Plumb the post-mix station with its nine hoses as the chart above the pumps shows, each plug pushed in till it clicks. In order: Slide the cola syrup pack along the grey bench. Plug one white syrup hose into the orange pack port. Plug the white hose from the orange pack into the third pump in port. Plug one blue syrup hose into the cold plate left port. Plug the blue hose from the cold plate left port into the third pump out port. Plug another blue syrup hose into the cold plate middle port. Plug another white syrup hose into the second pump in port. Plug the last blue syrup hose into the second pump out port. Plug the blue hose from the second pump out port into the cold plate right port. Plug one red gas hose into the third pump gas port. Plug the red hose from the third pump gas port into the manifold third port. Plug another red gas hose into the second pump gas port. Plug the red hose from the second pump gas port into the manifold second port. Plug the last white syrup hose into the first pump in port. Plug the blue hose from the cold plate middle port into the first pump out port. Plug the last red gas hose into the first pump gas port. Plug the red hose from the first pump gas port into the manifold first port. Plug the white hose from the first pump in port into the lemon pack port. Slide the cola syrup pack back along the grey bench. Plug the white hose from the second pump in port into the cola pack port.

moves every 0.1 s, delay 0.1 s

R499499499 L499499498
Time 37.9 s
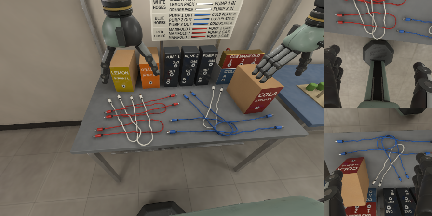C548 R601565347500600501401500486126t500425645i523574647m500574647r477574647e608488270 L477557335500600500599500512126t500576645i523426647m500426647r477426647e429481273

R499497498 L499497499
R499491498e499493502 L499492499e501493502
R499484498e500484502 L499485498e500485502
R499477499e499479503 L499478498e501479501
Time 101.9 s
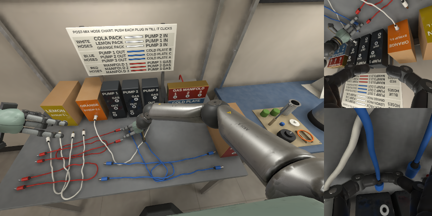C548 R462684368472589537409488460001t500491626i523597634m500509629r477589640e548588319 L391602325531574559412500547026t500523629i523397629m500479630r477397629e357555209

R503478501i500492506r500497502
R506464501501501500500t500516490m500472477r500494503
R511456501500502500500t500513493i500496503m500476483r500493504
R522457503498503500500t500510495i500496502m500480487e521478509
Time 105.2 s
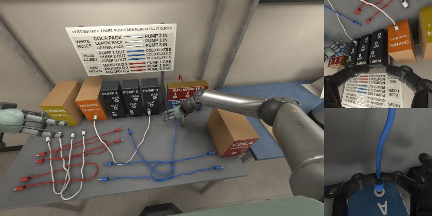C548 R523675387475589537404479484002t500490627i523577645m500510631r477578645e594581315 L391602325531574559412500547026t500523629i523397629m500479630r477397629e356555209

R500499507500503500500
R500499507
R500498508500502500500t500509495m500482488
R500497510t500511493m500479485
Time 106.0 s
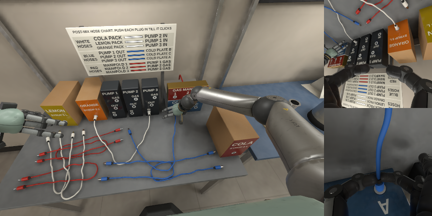C548 R523676392477590537403480487002t500491626i523577645m500510630r477578645e589581318 L391602326531574559412500547026t500523629i523397629m500479630r477397629e356555210

R500495513
R500494511
R500495507
R501496503
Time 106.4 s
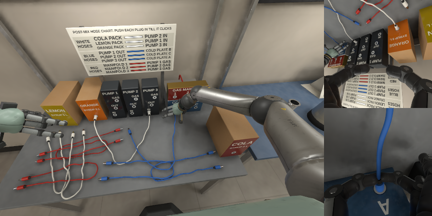C548 R522676394476590537403480487001t500491626i523577645m500510630r477578645e588581318 L391602326531574559412500547026t500523629i523397629m500479630r477397629e356555211

R501496501
R501497499
R500497500
R500497502
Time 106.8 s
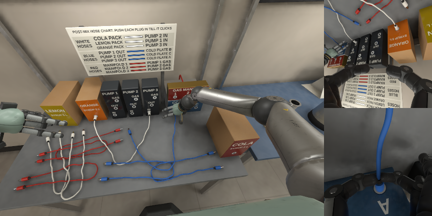C548 R523676392476589538403479487001t500491626i523577645m500510630r477578645e589581317 L391602325531574559412500547026t500523629i523397629m500479630r477397629e356555209

hold
hold
hold
R500498502i500501500m500470475
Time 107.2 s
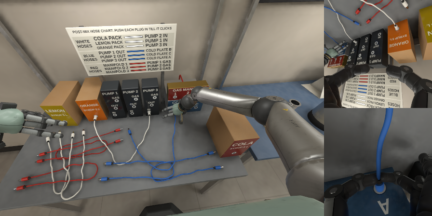C548 R522676393476589538403479487001t500491626i523577645m500510630r477578645e589581317 L391602325531574559412500547026t500523629i523397629m500479630r477397629e356555209

Rt500511493i500507497m500477483r500506497
R500499502500500500500t500498500i500514492m500495495r500514492
Rt500488503i500518489m500509500r500520487
R501498501t500486504i500516490m500512501r500517488
R502497500t500486504i500511493m500512501r500513491
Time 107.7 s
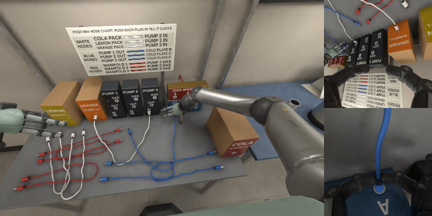C548 R522676393476589538403480487006t500488626i523589639m500511629r477589639e589582317 L391602325531574559412500547026t500523629i523397629m500479630r477397629e356555209

R503493494t500493501i500508494m500507501
R505487489t500498499m500501500r500504497e510492499
R507482485t500501499e515489497
R507481484t500501500e516490496
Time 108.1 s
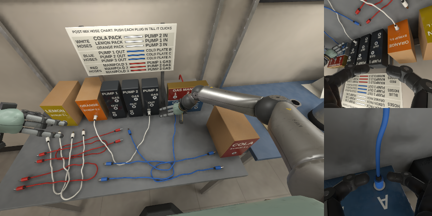C548 R523673391476589538403479487028t500477629i523602630m500522631r477602630e592580316 L391602325531574559412500547026t500523629i523397629m500479630r477397629e356555209

R506484486
R505488490
R503493495
R501497498
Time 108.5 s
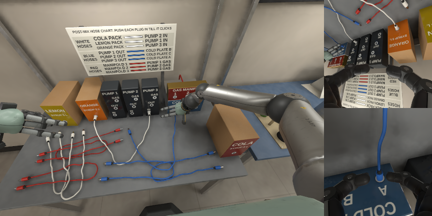C548 R525666386476589538403479487026t500478629i523603629m500521630r477603629e598576315 L391602325531574559412500547026t500523629i523397629m500479630r477397629e356555209

hold
R501499499
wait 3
R501500499
hold
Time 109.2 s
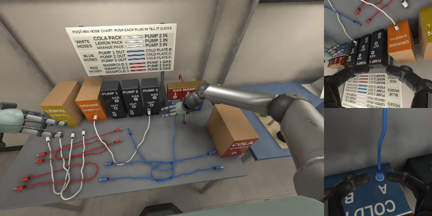C548 R526666385476589538403479487026t500478629i523603629m500521630r477603629e598576314 L391602325531574559412500547026t500523629i523397629m500479630r477397629e356555209

hold
hold
R500490490
R496482482500498500500
R480485479501496499500
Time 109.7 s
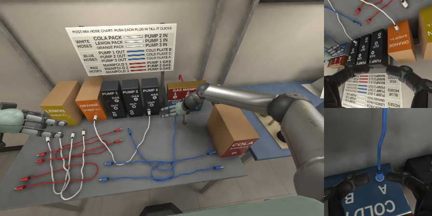C548 R525665384476590538403480487026t500478629i523603629m500521630r477603629e599575314 L391602325531574559412500547026t500523629i523397629m500479630r477397629e356555209

R464494478500495498500
R453500479500495498500
R450502481500494497500e464503515
R452501479500494497500e462502514
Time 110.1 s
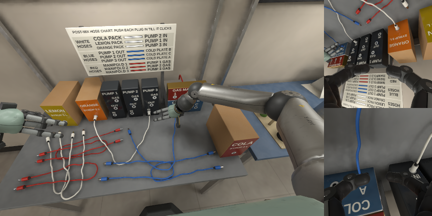C548 R511661375475590537404481481026t500478629i523603629m500521630r477603629e594576317 L391602325531574559412500547026t500523629i523397629m500479630r477397629e356555209

R453498478500494498500e462502512
R454499478500494498500e461503510
R453500480501494498500e458503508
R452502479501494498500
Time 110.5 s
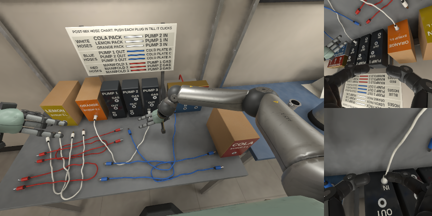C548 R490662366476591534405485472026t500478629i523603629m500521630r477603629e577576322 L391602325531574559412500547026t500523629i523397629m500479630r477397629e357555209

R452503479500494498500
R452501478500494498500
R453500478501494499500
R458508481501494499500
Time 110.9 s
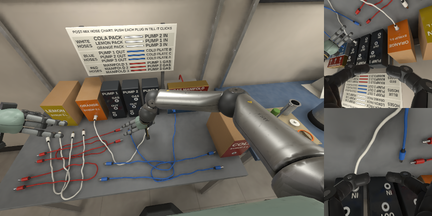C548 R469663357476591532408488463026t500478629i523603629m500521630r477603629e558579323 L391602325531574559412500547026t500523629i523397629m500479630r477397629e357555209

R464518486500495499500
R477522495
R490519500e483505495
R498511501e492501498
